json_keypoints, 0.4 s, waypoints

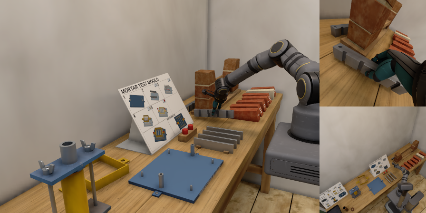R 527 -373 45, 30 1 -95, 3 -100 0, 18, tips 14 27 104, 20 57 105, 4 57 104. Base. Camera 65 968 508, 49 -82 -29, -86 -50 -4
{"arm": {"points": [490.5, -374.8, 159.4, 526.5, -354.1, 45.2, 527.7, -391.9, 45.0], "thumb": [14.1, 26.5, 103.7], "index": [20.2, 56.8, 105.2], "middle": [3.9, 57.0, 103.7]}, "base": [0.0, 0.0, 0.000]}

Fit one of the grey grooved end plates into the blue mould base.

{"arm": {"points": [489.4, -373.6, 162.4, 525.9, -360.7, 48.2, 526.6, -383.6, 48.1], "thumb": [18.1, 58.5, 86.1], "index": [18.1, 40.2, 99.3], "middle": [4.2, 41.3, 96.1]}}
